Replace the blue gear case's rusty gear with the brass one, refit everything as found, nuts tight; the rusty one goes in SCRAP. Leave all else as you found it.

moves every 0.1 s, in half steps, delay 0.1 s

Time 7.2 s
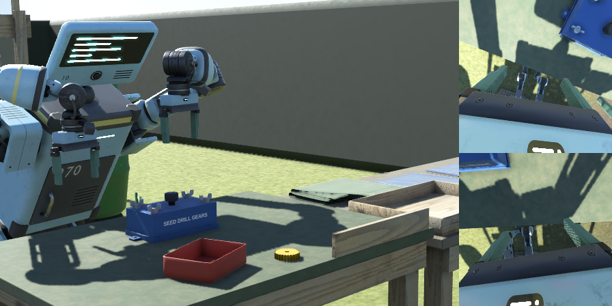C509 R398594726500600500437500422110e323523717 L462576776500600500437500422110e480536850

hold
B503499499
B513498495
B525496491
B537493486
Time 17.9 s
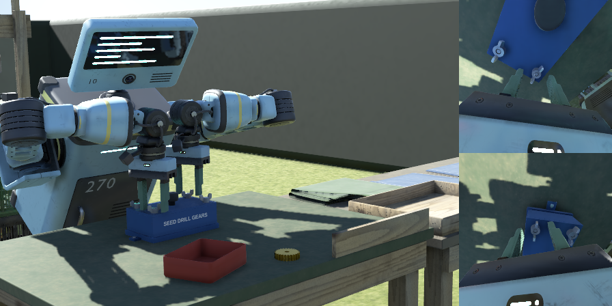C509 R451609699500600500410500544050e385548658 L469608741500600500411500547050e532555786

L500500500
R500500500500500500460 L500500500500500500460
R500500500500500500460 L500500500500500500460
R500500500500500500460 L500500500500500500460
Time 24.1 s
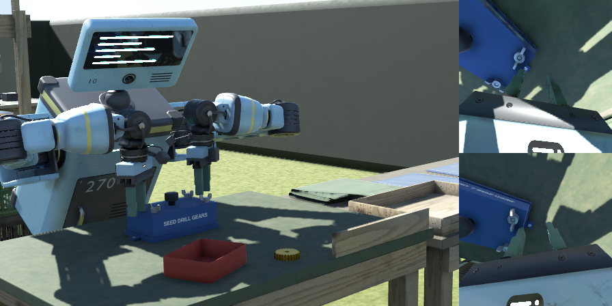C509 R441609692500600501472501404044e374558653 L478608747500600500531500595044e537564797

R551500482e537492507 L450500516
R551502496 L451500505
R543500516 L458500486
R531498533 L469500467
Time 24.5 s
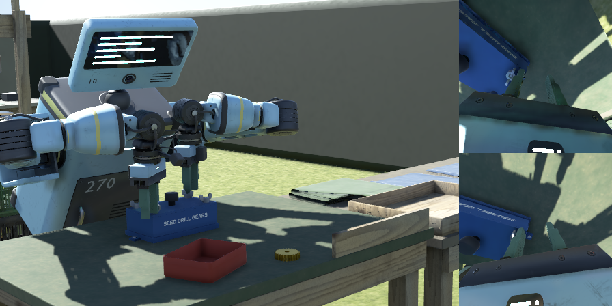C509 R451609688500600501472501404044e381557654 L468608752500600500531500595044e535562790

R509498542 L490500457
R488498543 L510500456
R468500533 L532500467
R455500520 L545500480
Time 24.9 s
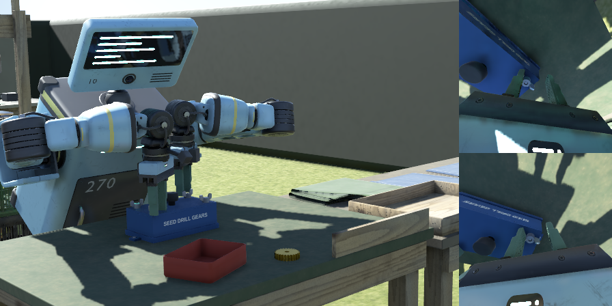C509 R453608696500600500472500404044e385556656 L466608743500600500531500595044e533563784

R452500499 L548500501e518502542
R461500479 L539498521
R478500463 L521498539
R498500454e476502495 L502500546
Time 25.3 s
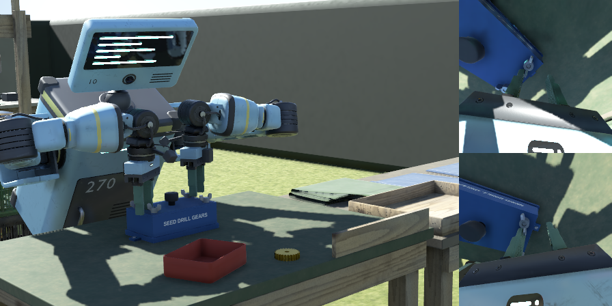C509 R444608696500600500472500404044e379557654 L475607743500600500531500595044e536564791

R520500459e500500500 L478502541
R542500474e522496504 L461502526
R548502492 L452500508
R548498507 L453498491
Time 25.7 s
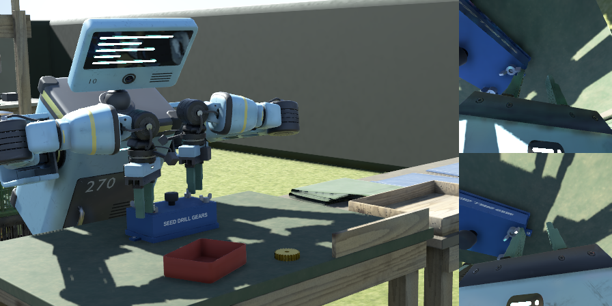C509 R449609688500600501472501404044e381557654 L470608751500600500530500595044e535563790

R533498529 L467498471
R514500545 L485500457
R490500544 L511500459e494498488
R466500533 L534500467
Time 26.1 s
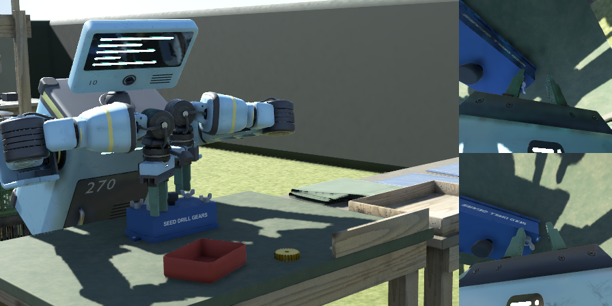C509 R455608695500600500472500404044e387556656 L465607745500600500531500595044e532562783

R454500518 L547500481
R449500504 L549500495
R458500482 L540500517
R475500464 L524500538
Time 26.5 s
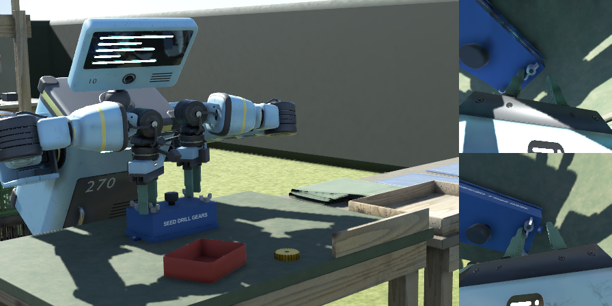C509 R445608697500600500472500404044e378556654 L474607742500600500531500595044e536564791

R500500458 L501500545
R522500459 L478500541
R539500470 L462500528
R547500485 L453500515
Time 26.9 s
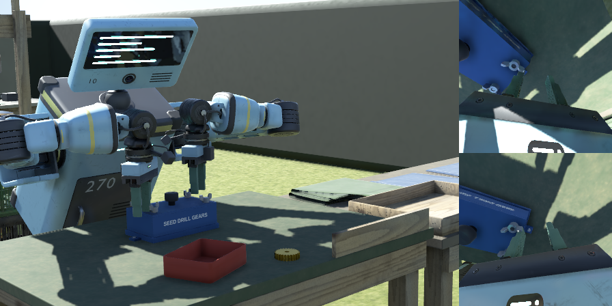C509 R446608690500600501472501404044e376558654 L474607750500600500530500595044e537564794

R545500508 L455500492
R534500530 L467500471e475488450
R513500542 L487500458e482494464
R493500546 L506500456e491502482
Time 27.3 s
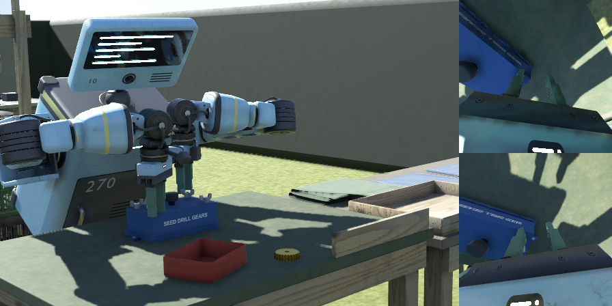C509 R455608692499600500472500404043e386557656 L465607748500600500531500595043e532561784

R471500537e489490499 L528500465e504506506
R456500521 L544500477
R454500507 L546500493
R468500498 L532500502
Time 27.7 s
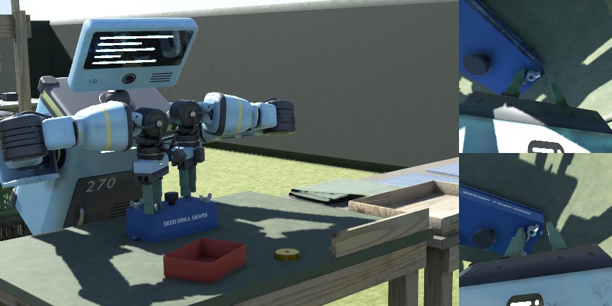C509 R448608698500600500472500404044e382556655 L471607741500600500531500595044e534563788

R505500503 L495500497
R539500512 L462500491
R533500509 L467500491
R512500503
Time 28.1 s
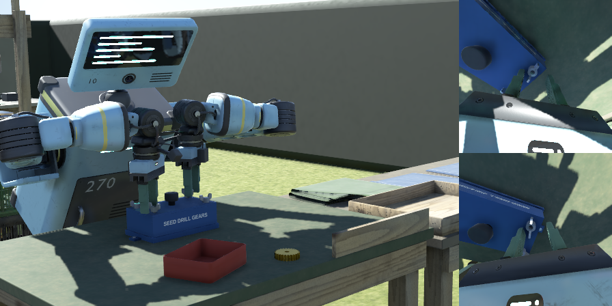C509 R449608699500600500472500404044e385556656 L470607741500600500531500595044e533563785

hold
R500500500500500500460 L500498500500500500460
R500500500500500500460 L500500500500500500460
R500500500500500500460 L500500500500500500460
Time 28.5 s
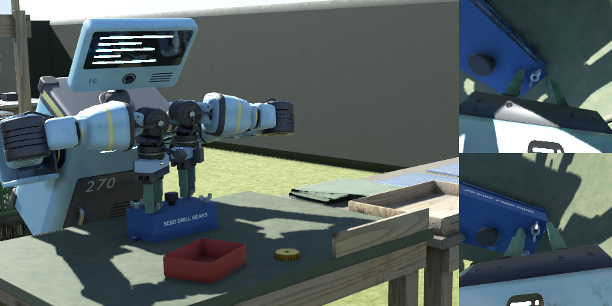C509 R451608699500600500472500404033e386556656 L468607740500600500531500595035e532562783

L500500500500500500472
hold
hold
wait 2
R500500500500480500500 L500500500500482500500
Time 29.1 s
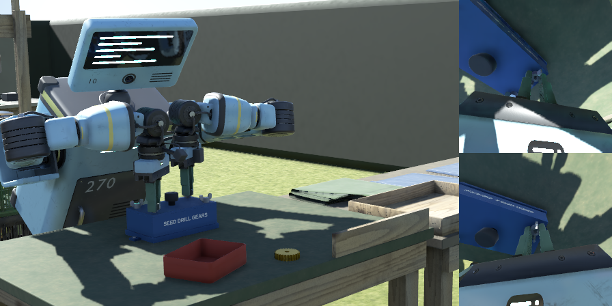C509 R451608699500600500472500404016e386556656 L468607740500600500531500595016e532562783

R500500500501456498500 L500500500500458500500
R500500500501428498500e503508499 L500500500500428500500e496482505
R500500500501406498500 L500500500500406500500
R500500500501396498500e503510499 L500500500500396500500
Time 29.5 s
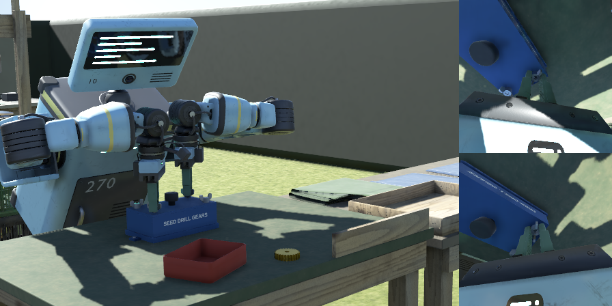C509 R451608699500600500504500400016e386558656 L468607740500600500500500600016e532560784

R500500500501394498500 L500500500500392500500
R499500502502394496500 L500500500500392500500
R499500502502392496500e501516498 L500500500501392498500e497474505
R499500502501392498500 L500500500501394498500
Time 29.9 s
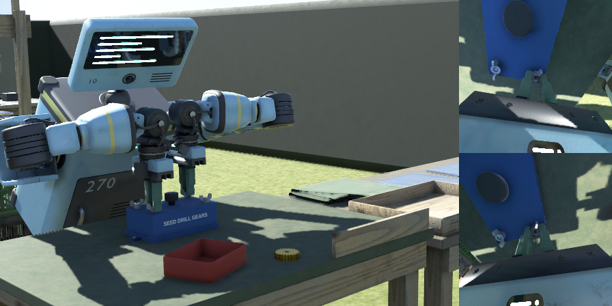C509 R451608699500600500580500440016e387561655 L468607740500600500422500562016e531555785

R499502502501392498500 L500500500498394499500
R500502500501392498500e501512498 L500500500498392499500
R499500502501400498500 L500500500500400500500e497476507
R499496502500438500500 L500494500500438500500
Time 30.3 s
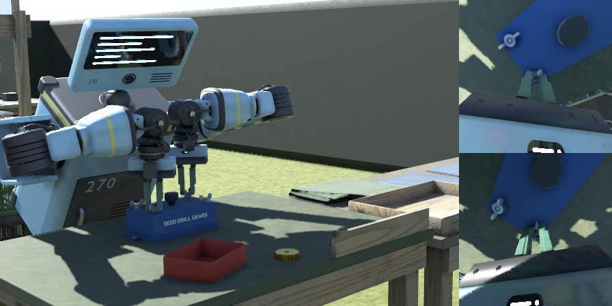C509 R451608699500600501600500507016e387564655 L468607740500600500400500496016e531551786

R497492501500478500500 L500490500500478500500
R497494501
hold
R499498502
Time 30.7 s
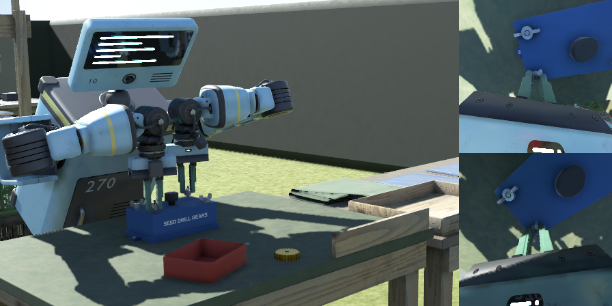C509 R451607699500600501594500535016e387564655 L468606740500600500405500469016e530548787

hold
R500496500 L500498500
R500486500500502500500 L502488501500502500500
R501476494500508500500 L505480504500508500500
R505478476500530500500 L520480514500528500500
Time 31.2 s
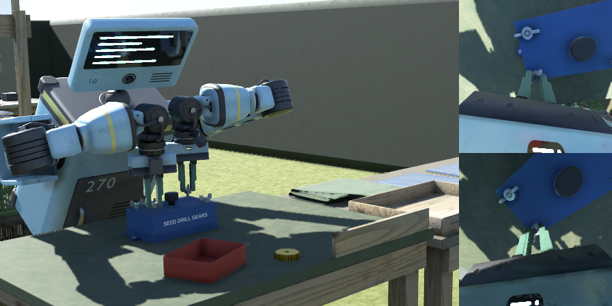C509 R451604699500600501595500532016e388562655 L469604740500600500404500472016e530548788

R508482455500552500500 L539486525500550500500
R512490435499568502500 L558494537500568500500
R513502422499578502500 L569504542500580500500e531536577
R513522428499582502500 L561520539502584501500e526540570
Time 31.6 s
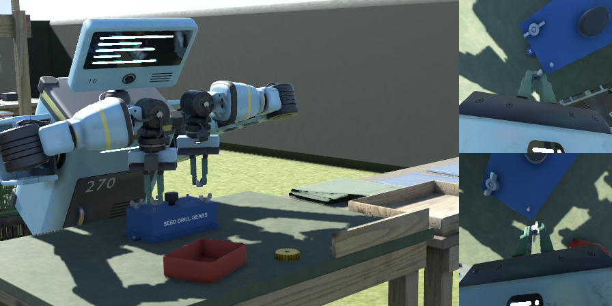C509 R453602688500600500600500492016e385561655 L478602746500600499401500511016e535551796

R511540441499582502500 L549538532503584499500e519544553
R508566457500578500500 L534564521501580498500e514550536
R504584473500572500500e491522496 L523582513500572500500e511554528
R502580487499550502500e493528497 L512576508500550500500
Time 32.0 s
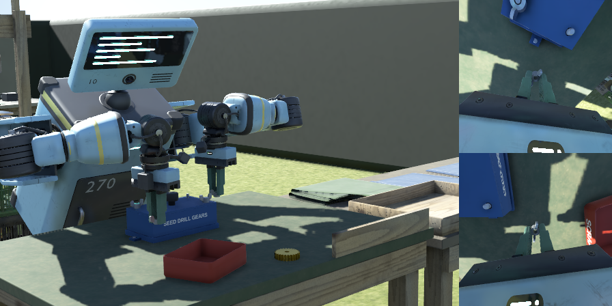C509 R455613676500600501577500437016e381565653 L488613752500600500425500566016e539561809

R500562496500526500500 L505560504500526500500
R500544500500510500500 L500542500500510500500
R498528499 L498526499
R500514500 L498514499
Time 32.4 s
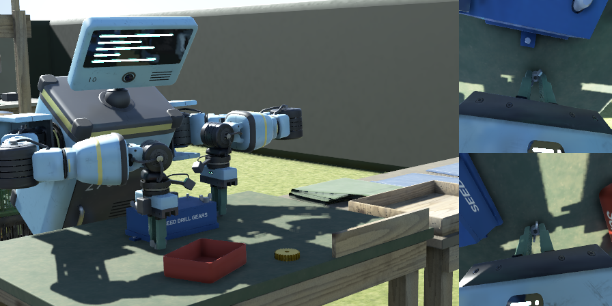C509 R456625675500600501564501424016e381571653 L489625753500600501438500579016e540569811

R499510502 L500510500
R499508502500500500500
hold
hold
R499504502500500500513 L500504500500500500513
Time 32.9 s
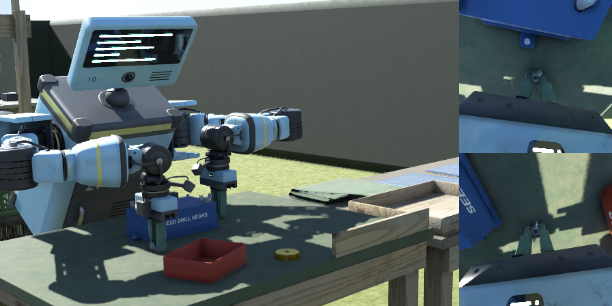C509 R455626675500600500564500423016e381572653 L489626753500600500438500579016e540570811

R499502502502500501518 L500502500500500500518
R502498501
L500498500
hold
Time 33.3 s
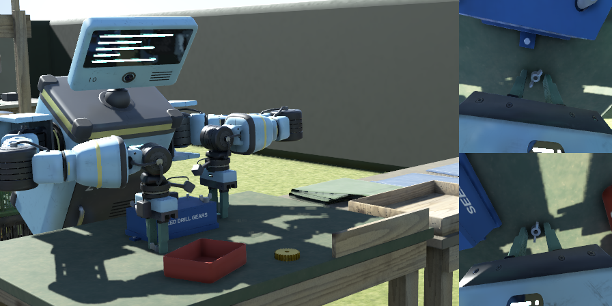C509 R456627675500600501564501423034e381572653 L489626753500600500438500579034e540570811

R498496499 L500496500
R500484500 L500484500
R500468500 L500468500500502500500
R500450500498510499500 L500458500500508500500
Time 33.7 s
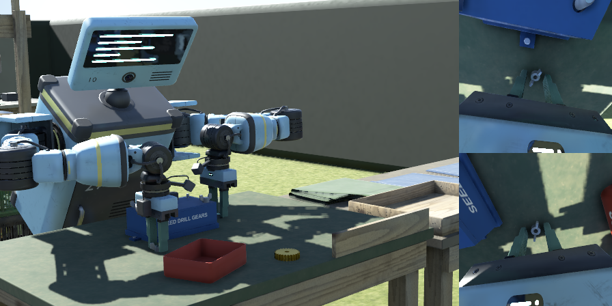C509 R455625675500600501564501423034e381571653 L489624753500600500438500579034e540569811

R499440502500524500516 L500452500500520500516
R497436505502550501500e501462503 L499450497500550500500
R497436507501576503500e501460503 L498452495500576500500
R494438513499588502500 L497454492502588501500
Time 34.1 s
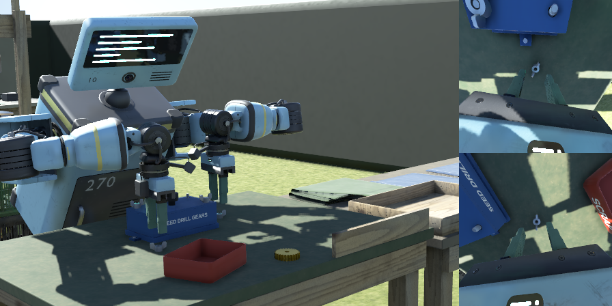C509 R455611676500600501540501408050e381563654 L489613753500600500462500593050e540564810

R492442521499590502500 L498454490502594501500
R486456533501592503500e497462507 L496456485500596500500e498484481
R481466544501592503500e495462506 L494460479500596500500e493484477
R477482551501594503500e493472505 L492466471500596500500e495492464
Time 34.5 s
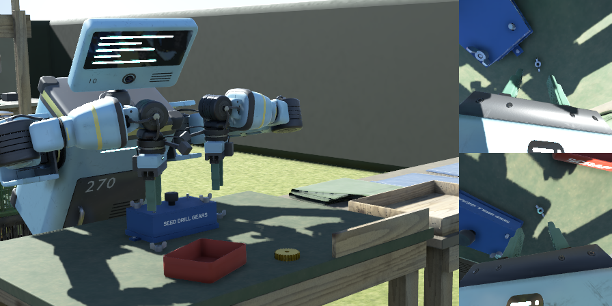C509 R453601680500600500481500402050e380557654 L488604750500600500523500597050e539562808

R477496558502594501500e496478505 L489476463500596500500e490500457
R477500558500592500500e496478505 L489488459502594501500e489492459
R474500558501592503500e498474508 L488496456500594500500e491488460
R474500558501594503500 L486500455500596500500e486496455
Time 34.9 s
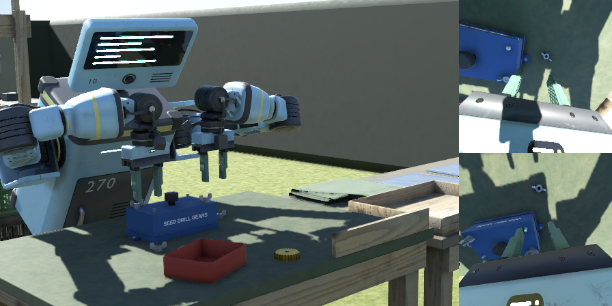C509 R447598694501600500417500444050e379549656 L486598742500600500586500550050e537559797

R476500559501594503500 L486502455500596500500e487508454
R474500558502592501500 L487502454499594502500e485516453
R476500555502586501500 L489502455499588502500e485512457
R480502546501566503500 L488502461500566500500
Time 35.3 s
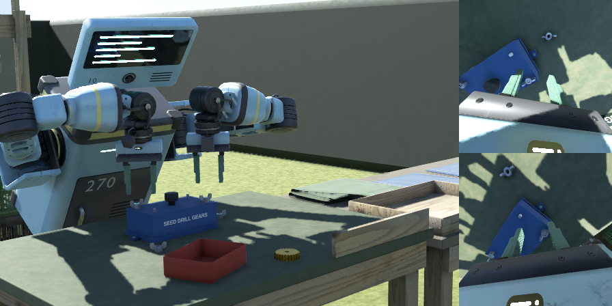C509 R442599705500600500400500502050e380544658 L483598733500600500599500490050e534561789

R485500535500540500500 L491498469500540500500
R490500522500518500500 L494500479500518500500
R496498509 L498500490498506499500
L499502497
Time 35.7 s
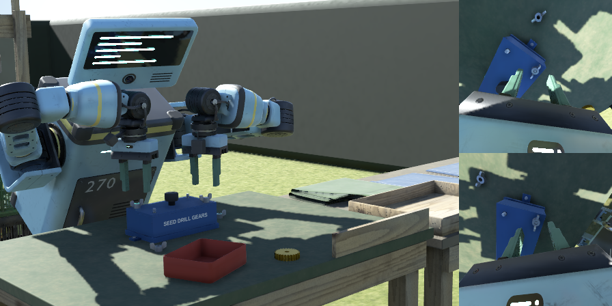C509 R438599713500600500407500536050e381539660 L481598726500600500590500456050e531562782

hold
L500500500
hold
R500502500 L500502500
R500512500500502500500 L500510500
R500524500 L499522497
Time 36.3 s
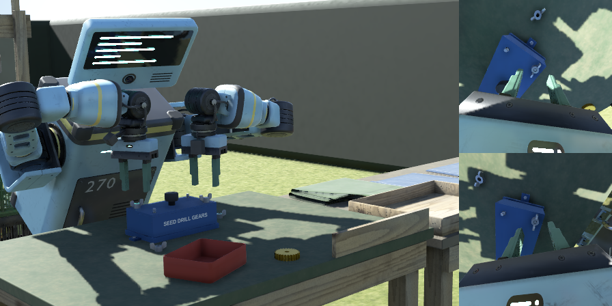C509 R438599713500600500406500535050e381539660 L481599726500600500590500456050e531562782

R500534500 L499534497
R500540500 L498540499
R500534500 L500534500
R500522500 L502522501
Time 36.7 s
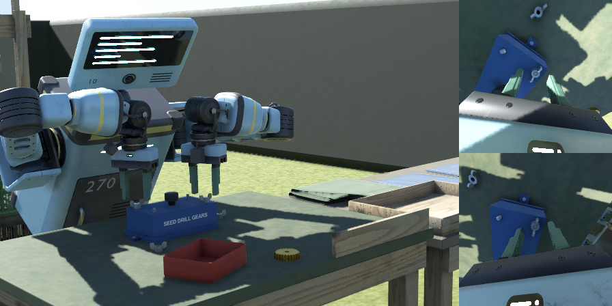C509 R438607713500600500407500536050e383544659 L480606725500600500590500456050e532567782

R500510500 L500512500
R500504500
R500502500
L500500500
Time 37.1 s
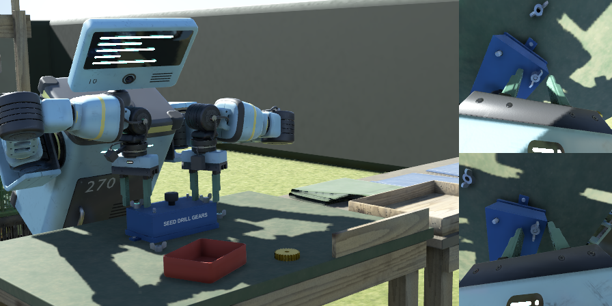C509 R438609713500600500407500536050e383544659 L481609725500600500590500456050e532568782

R500500500500502500460 L500500500500500500460
R500500500500502500460 L500500500500500500460
R500500500500500500460 L500500500500500500460
L500500500500500500470
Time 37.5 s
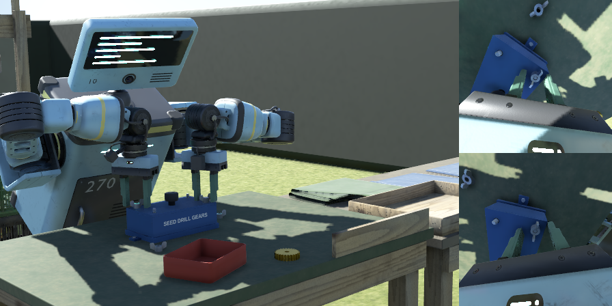C509 R438609713500600500407500537050e383544659 L481609725500600500590500456030e532568782

hold
R500500500500500500463
hold
hold
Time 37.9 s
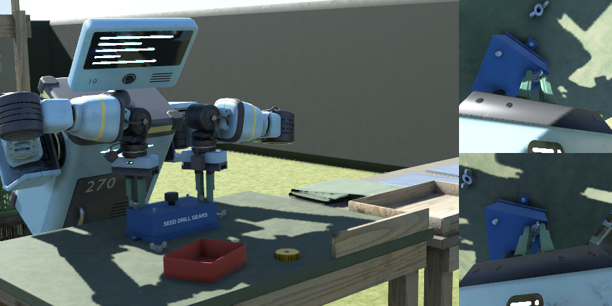C509 R438609713500600500407500537016e383544659 L481609725500600500590500456016e532568782

hold
hold
R500500500500480500500 L500500500500480500500
R500500500500456500500 L500500500500456500500
R500500500500430500500 L500500500500430500500e501490503
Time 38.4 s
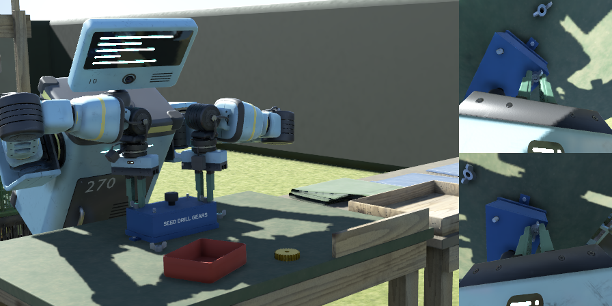C509 R438609713500600500402500522016e384546658 L481609725500600500596500471016e532568782

R500500500501408498500e503518495 L500500500500408500500
R500500500501398498500 L500500500500398500500
R500500500501396498500 L500500500500396500500
R500500500501396498500e503520495 L499500502500396500500e499486502
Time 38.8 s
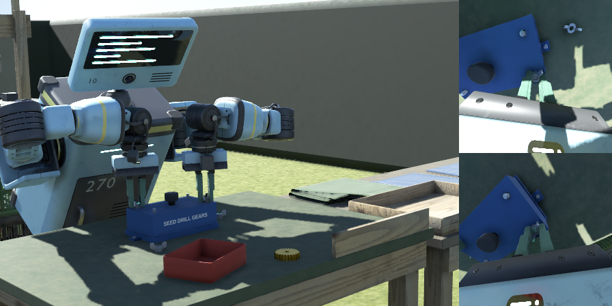C509 R438609713500600500413500450016e385550657 L481609725500600500591500542016e532566782

R500500500501402498500 L499500502500402500500
R500500500501438498500 L499500502500438500500
hold
hold
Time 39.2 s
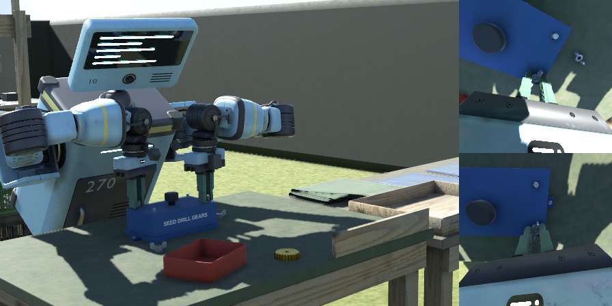C509 R438609713500600500445500417016e385553657 L481609725500600500561500579016e532564783

hold
R500500500501500498528 L498500499500500500528
hold
hold
hold
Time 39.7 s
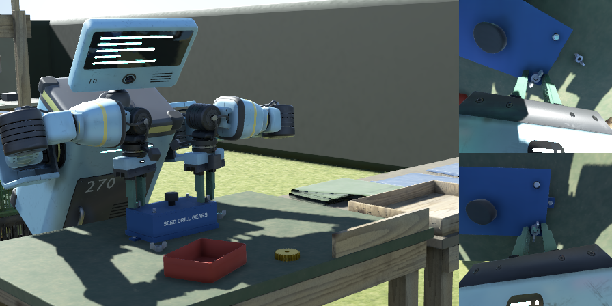C509 R438609713500600500445500416039e385553656 L480609725500600500561500579042e532564783

hold
hold
R492500507 L507500495
R478500518 L522500482
